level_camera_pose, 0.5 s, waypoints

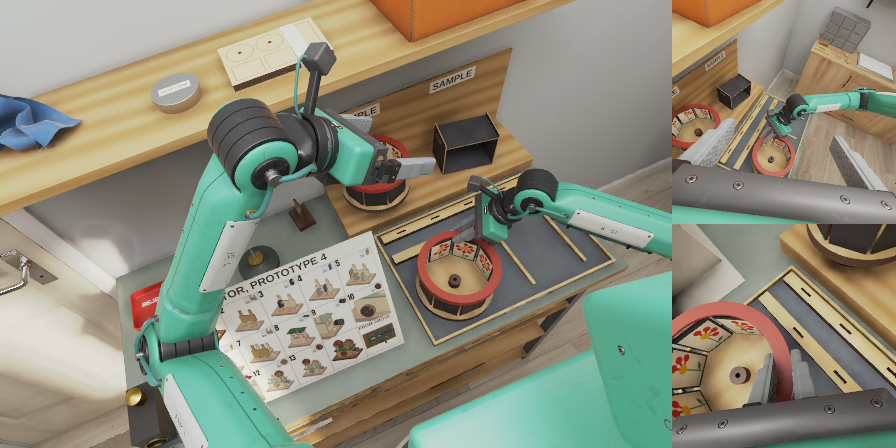R 177 845 516, -58 81 10, 17 0 99, 17. L 22 404 392, 68 56 47, 62 -9 -78, 110. Base. Camera 958, -11 82 56, 99 13 0
R544711379442581510517500599017 L506601348568556547562491422110 B500500500

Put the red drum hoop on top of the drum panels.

R544714379442581510517500599000
